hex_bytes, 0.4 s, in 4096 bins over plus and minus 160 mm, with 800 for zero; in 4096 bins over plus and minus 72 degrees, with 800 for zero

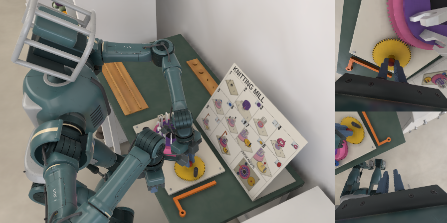R -46 922 532, 0 100 0, 25 0 -97, 14. L 77 1091 729, 15 98 -14, 70 0 71, 17. Base. Camera 1143, 0 74 67, 100 0 0

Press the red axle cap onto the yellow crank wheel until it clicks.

800800800800800800DEC7E37FE783800800800FFB800800800
